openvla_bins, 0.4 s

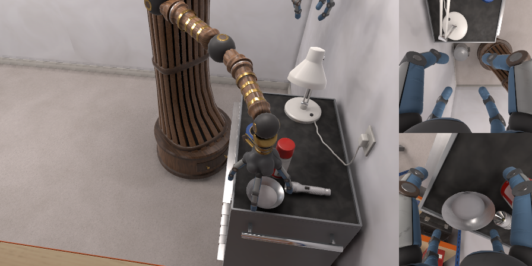R 224 187 1179, 5 75 66, 95 17 -27, 195, tips 0 -110 179, 109 0 179, 0 109 179, -109 0 179. L 435 -490 1259, 0 67 74, -80 44 -40, 101, tips 0 60 179, 60 0 179, 0 -60 179, -61 0 179. Camera 2005, 0 -68 -74

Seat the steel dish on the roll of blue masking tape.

127 137 137 127 129 127 255 128 128 128 128 128 128 128 128 128 128 128 128 128 128 128 128 128 128 133 128 128 128 128 128 128 128 128 128 128 128 128
